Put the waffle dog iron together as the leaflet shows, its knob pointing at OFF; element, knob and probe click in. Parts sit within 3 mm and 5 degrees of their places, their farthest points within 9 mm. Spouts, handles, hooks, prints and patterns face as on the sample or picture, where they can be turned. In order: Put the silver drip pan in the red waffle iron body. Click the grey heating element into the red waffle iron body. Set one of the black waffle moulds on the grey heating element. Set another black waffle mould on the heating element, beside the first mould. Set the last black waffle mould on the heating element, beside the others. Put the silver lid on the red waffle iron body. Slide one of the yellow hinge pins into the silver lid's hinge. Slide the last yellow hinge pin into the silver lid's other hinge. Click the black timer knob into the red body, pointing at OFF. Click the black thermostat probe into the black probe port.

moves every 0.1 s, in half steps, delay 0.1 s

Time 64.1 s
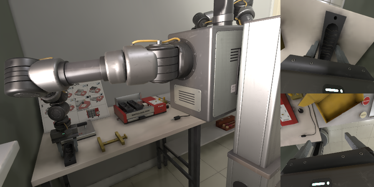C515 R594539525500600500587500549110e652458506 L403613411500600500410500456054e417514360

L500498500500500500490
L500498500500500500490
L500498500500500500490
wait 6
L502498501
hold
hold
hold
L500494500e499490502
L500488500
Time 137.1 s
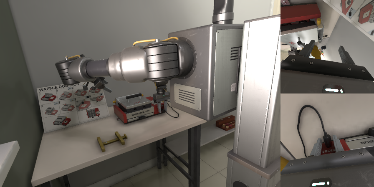C515 R527607498500600500410500457036e578510516 L438560514547562563462450578080e426516411

hold
R501490498
R501478498
R501456496
R504438493500500500540
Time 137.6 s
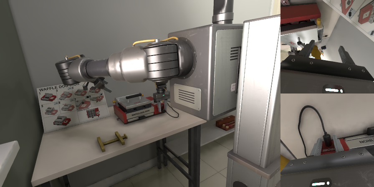C515 R527605498500600500410500457036e578509516 L438560514548562563462450578080e426516411

R509418482500500500540e507424496
R515408471500500500540e505410489
R516404465500500500535e512412489
R516414465e511414482
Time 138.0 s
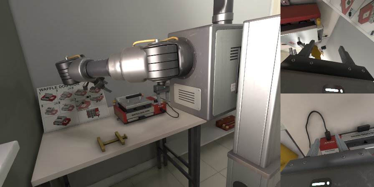C515 R528592496500600500410500457052e580495515 L438560514548562562462450578080e426516411

R514438475e509432484
R509460484
R504482493
hold
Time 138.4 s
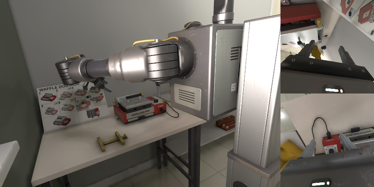C515 R531576489500600500410500457079e582481513 L438559514548562563462450578080e426516411

hold
R500500500
hold
hold
